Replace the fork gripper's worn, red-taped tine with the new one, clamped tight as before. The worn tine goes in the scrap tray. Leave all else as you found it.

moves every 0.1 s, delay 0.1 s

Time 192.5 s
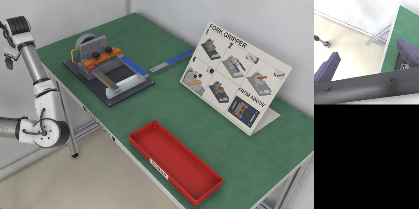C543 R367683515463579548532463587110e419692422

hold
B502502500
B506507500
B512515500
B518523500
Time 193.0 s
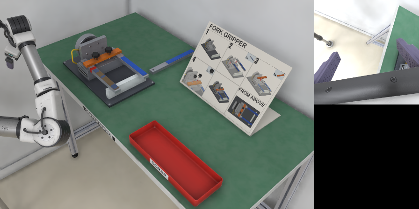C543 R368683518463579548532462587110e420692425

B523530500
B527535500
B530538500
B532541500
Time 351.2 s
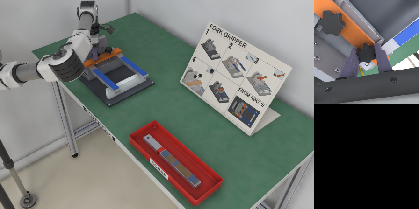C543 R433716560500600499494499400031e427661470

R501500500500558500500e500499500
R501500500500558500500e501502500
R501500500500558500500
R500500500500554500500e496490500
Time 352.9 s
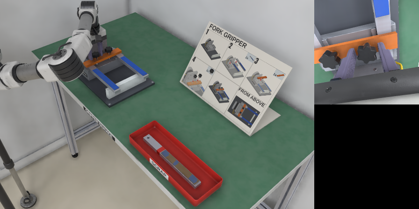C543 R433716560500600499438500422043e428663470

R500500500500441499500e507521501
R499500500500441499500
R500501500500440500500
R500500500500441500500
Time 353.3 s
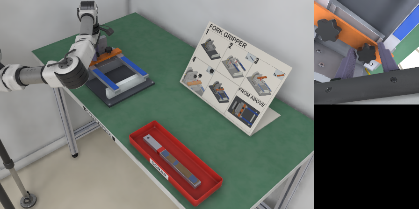C543 R433716560501600500517500401043e430671471

R500500500500441500500e500501500
R500500500500441500500
R500500499500441500500
R500500500500441500500e500499500
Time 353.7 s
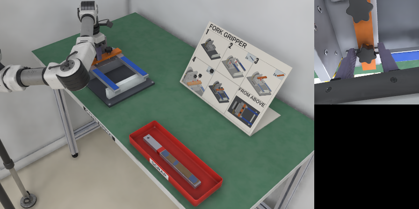C543 R433716560500600500584500446043e431673471

R500501500500441499500e499496500
R500500500500441499500
R500500500500440500500e499498499
R501500500499441500500
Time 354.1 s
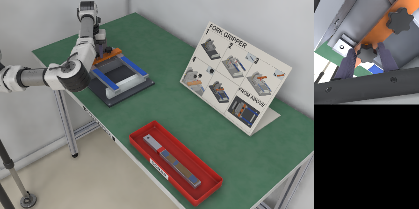C543 R433717560501600500596499527043e431673471

R500499500499441500500
R499500501500441500500e500499500
R501501500500441500500e499497498
R500500499500441500500
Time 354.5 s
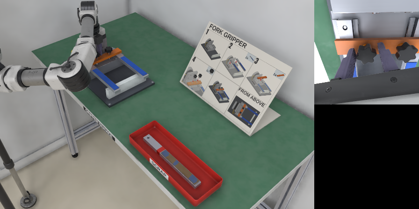C543 R433716560501600500545500589043e431672471

R500500500500440500500e499498499
R500500500500441500500
R500499499499441500500e500499500
R500500500500443500500e499496500
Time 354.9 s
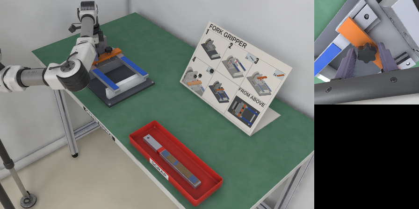C543 R433716560501600500474500597043e431672471

R501501500500455500500
R500500500500469500500
R499500500500481500500
R500500500500489500500
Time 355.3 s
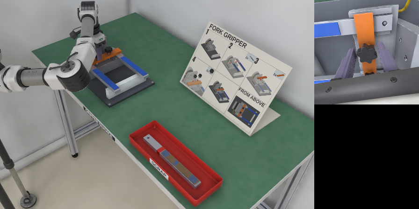C543 R433716560500600500424500565043e431673471

R500500500500495500500
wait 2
R500500500500500500460
R500500500500500500460
R500500500500500500460
hold
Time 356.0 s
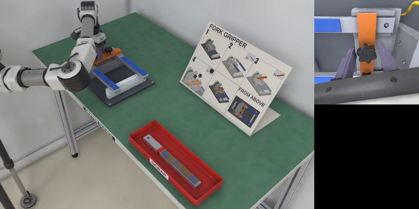C543 R433716560500600500421500561043e431674471

hold
R500500500500500500468
R500500500500504500500
R500500500500523500500
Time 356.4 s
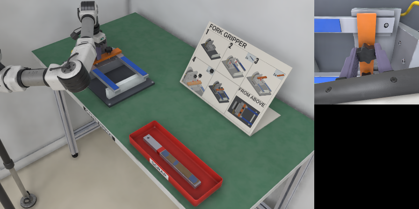C543 R433716560500600500421500562031e431673471

R500500500500543500500
R500500500500554500500
R500500500500557500500e494480499
R500500500500557500500
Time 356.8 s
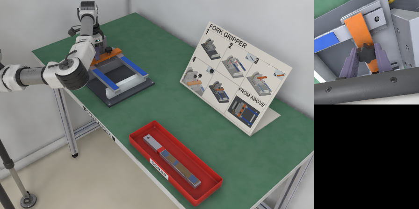C543 R433716560501600500469500595031e429668470

R500500500500557500500
R500500500500557500500
R500500500500557500500e498494500
R500500500500557500500
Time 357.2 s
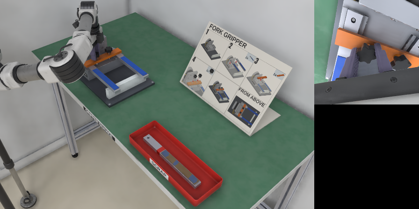C543 R433716560501600500547500588031e427661470

R500500500500557500500e501502500
R500500500500558500500e501503500
R500500500500557500500e500501500
R500500500501557500500e500501500
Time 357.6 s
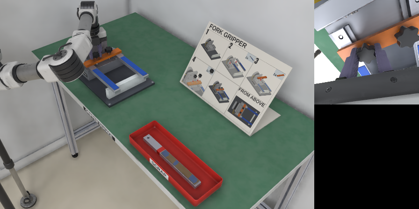C543 R433716560501600499596499526031e427661470

R500500500501557500500
R500500500501557500500e500500499
R500500500501557500500e500501499
R500500500501558500500e500501499
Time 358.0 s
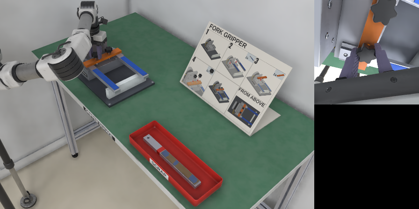C543 R433716560501600499586499449031e427661470

R500500500501558500500e501504499
R500500500501557500500
R500500500501557500500e501504499
R500500500501557499500e500501499
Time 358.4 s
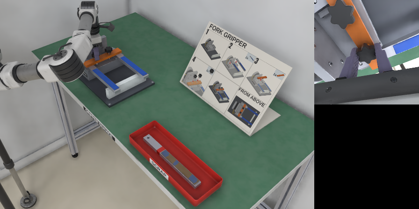C543 R433717560500600499523499403031e427661470

R501500500500557499500e501504499
R501500500500557499500e500500499
R501500500500558499500
R500500500500558499500
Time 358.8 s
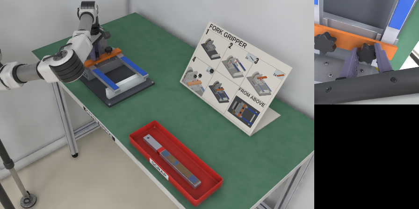C543 R433717560500600499454499411031e427662470

R500500500500554499500e495488500
R500500500500534499500
R500500500500514499500
hold
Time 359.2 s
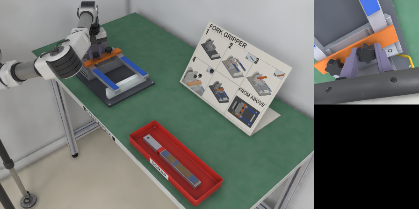C543 R433717560500600500408500461031e426658470

hold
R500500500500500499512
hold
hold
hold
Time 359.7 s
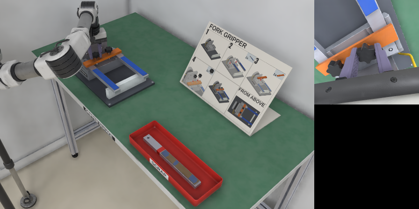C543 R433717560500600500407500463038e426658470

hold
R501500500500500500500
R501500500500496500500
R500500500500477500500e505512500
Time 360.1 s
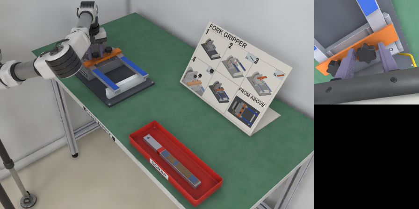C543 R433717560501600500408500462043e426658470

R500500500500455500500
R500500500500443500500
R500500500500441500500
R500500500500441500500
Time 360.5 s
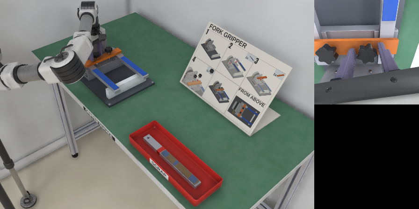C543 R433716560500600500455500411043e429665470

R500500500500441500500
R500500500500441500500
R500500500500441499500e505518502
R500501500500441499500e502508501
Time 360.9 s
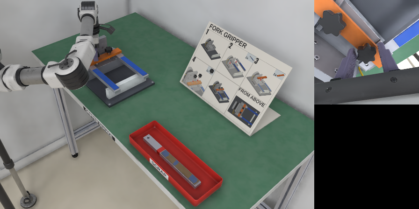C543 R433716560501600500536500407043e431672471

R500501500500441500500e500500500
R500500500500441500500
R500499500500441500500e500500500
R500500500500440500500e499497500
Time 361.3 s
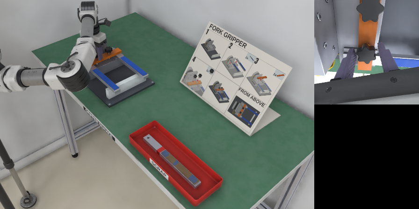C543 R433717560500600500593500464043e431673471

R501500500500441500500
R500500500500441500500e500500499
R500500500500441500500e500499501
R500500500500441499500
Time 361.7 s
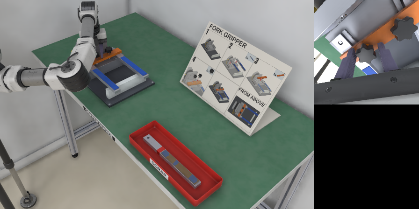C543 R433717560500600500589500545043e431672471

R500500500500440500500e500500500
R500501500500440500500e499496500
R500500499500441500500
R500500500500441500500e500501500
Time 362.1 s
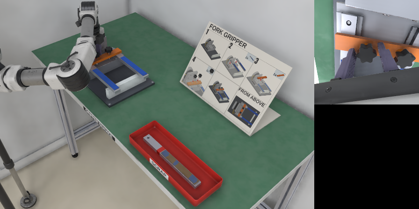C543 R433717560500600500526500597043e431673471

R500500500500441500500e499497500
R500500500500441499500
R500499500500443500500e501502502
R500500500499455500500e499494500
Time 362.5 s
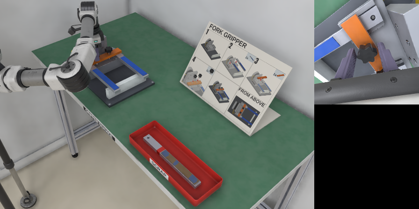C543 R433717560500600500447500585043e431674471

R500500500499469500500
R499500500500481500500
R500500500500489500500
R501500500500495500500
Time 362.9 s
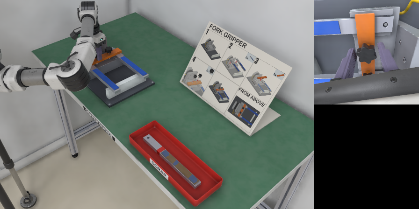C543 R433717560500600499422501563043e431673471

hold
R500500500
R500500500500500500460
R500500500500500500460
R500500500500500500460
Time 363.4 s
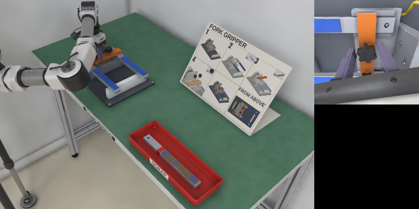C543 R433717560500600499421501562043e431673471

hold
R500500500500500500469
hold
R500500500500504500500
R500500500500522500500
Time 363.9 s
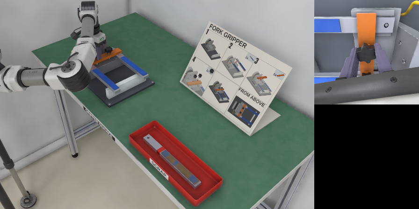C543 R433717560500600500421501562031e431673471

R500500500500542500500
R500501500500552500500e494481497
R500501500500554500500
R500501500500555500500
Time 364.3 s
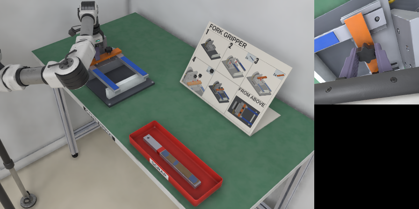C543 R433717560500600500468500595031e429667470

R500501500500555500500
R500501500500555500500
R500501500500555500500e499496500
R500501500500555500500e500500500
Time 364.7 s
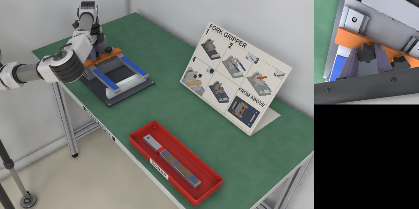C543 R433717560501600500543500590031e427661470

R500501500500555500500e501503499
R500501500500555500500e501503500
R500501501500555500500
R500501501500555500500e501501501
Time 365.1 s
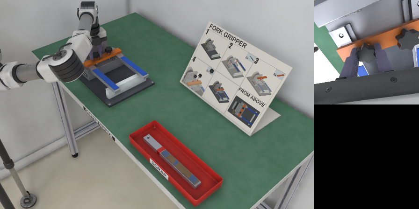C543 R433717559501600500594500534031e427661470

R500501501500555500500e500500500
R500501500500555500500e501504500
R500501500500553500500e501503500
R500501501500542500500
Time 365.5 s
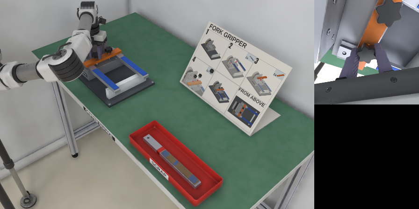C543 R433717559501600499591499459031e427662470

R500501501500529500500
R501501501500522500500
R501501500500520500500e499498499
R501501500500520500500e503509500
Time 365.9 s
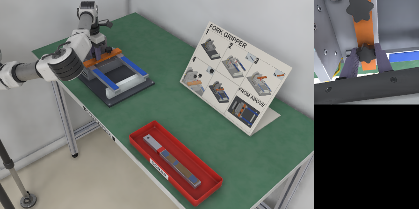C543 R433717559501600499566499425031e427660470

R501501500500520500500e504511500
R501500501500520500500
R501501501500520500500
R501501500500520500500
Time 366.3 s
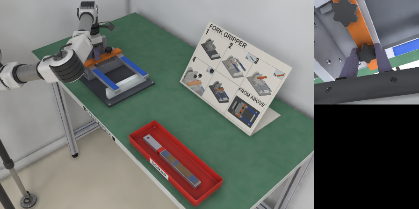C543 R433717560501600499543499410031e427661470

R501501500500520500500
R501501500500520500500e500501499
R501501500500519500500e505513500
R500500500500498500500e500499500
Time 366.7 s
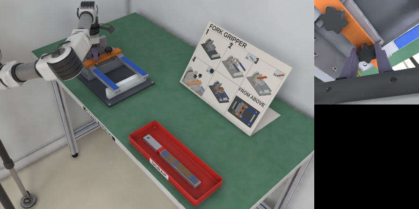C543 R433717560501600499520499402031e427660470

hold
hold
R500500500500499500500
hold
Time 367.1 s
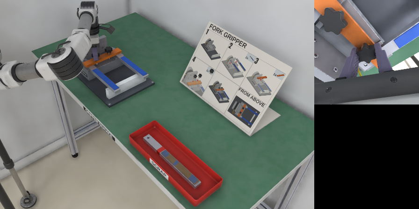C543 R433717560501600499520499402031e427660470

R500500500500499500519
hold
hold
hold
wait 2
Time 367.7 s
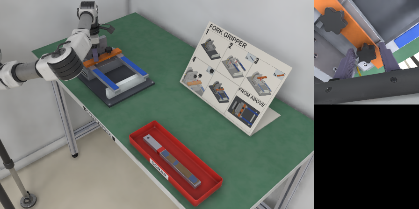C543 R433717560500600499521499402050e427660470

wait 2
R500496500
R500492500
R500485500e501503501
R500481499500499499540e503508500
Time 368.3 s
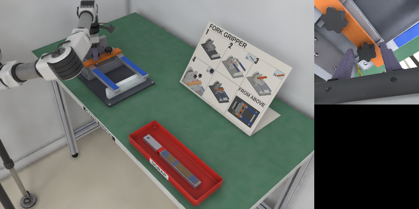C543 R433714560500600499521499402050e427660470

R497475496503492495540e499504492
R493470491505484491540
R486465484506476489540
R481462479505472488540
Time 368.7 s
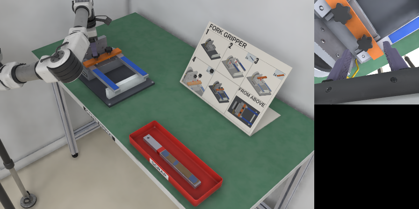C543 R431703557509600505536501407077e424659464

R478460475503470487500
R476461474500469487500
R477465475499471488500
R480471478498474490500
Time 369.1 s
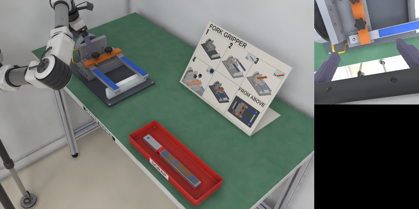C543 R423689549521597514567496426110e420658454

R486478484498478491500
R490485490498483492500
R495493495499490495500
hold
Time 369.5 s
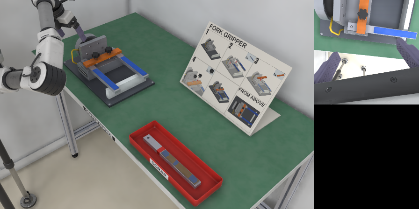C543 R416679541530593520586483453110e417660448

hold
hold
R500500500
hold
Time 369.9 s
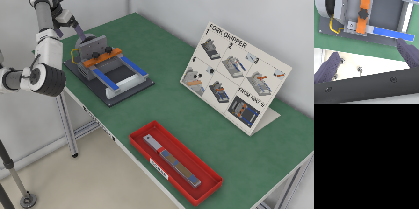C543 R416679541530593520587482454110e417660448

hold
hold
hold
hold
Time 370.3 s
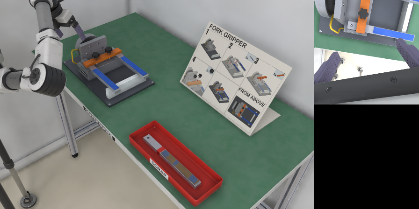C543 R416679541530593520587482454110e417660448

hold
hold
hold
hold
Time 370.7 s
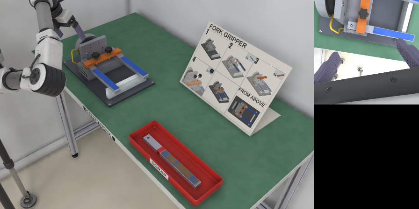C543 R416679541530593520587482454110e417660448

done
